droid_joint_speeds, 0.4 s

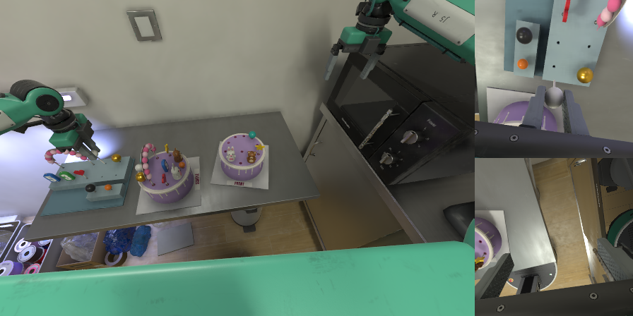R joints 103 51 -88 81 -83 103 -149, 653 -379 349, 0 1 -100, 0 -100 -1, 110. L joints 94 72 -100 105 90 -84 -54, 538 444 172, 0 0 -100, 100 7 0, 22. Torso joints 670. Base. Camera 130 -5 633, 61 -4 -79, -7 -100 0

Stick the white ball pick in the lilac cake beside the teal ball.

[0.01, 0.00, 0.00, -0.01, 0.00, 0.01, 0.00, 0.00, 0.38, -0.06, 0.18, -0.03, 0.26, -0.49, 0.04, 0.83, -0.006, 0.000, 0.000, 0.000]
